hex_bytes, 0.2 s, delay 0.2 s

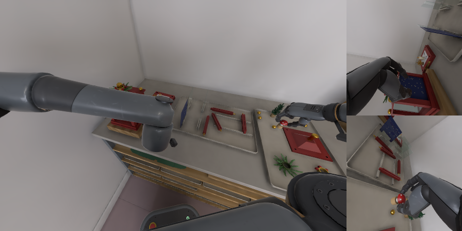R 512 403 347, 18 94 29, -69 -9 72, 15, tips 16 24 124, 25 66 125, 6 45 65, -13 42 58. L -114 353 353, -59 66 46, -29 35 -89, 17, tips 17 -23 124, 25 -69 125, 6 -44 75, -13 -40 67. Base. Camera 516, 0 72 69, 100 0 0

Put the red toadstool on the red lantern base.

7FD99C65F7B3810714FF6800800800800800800800800800800800800800800800800800800D3B800800800800800800800800800800800800800800800
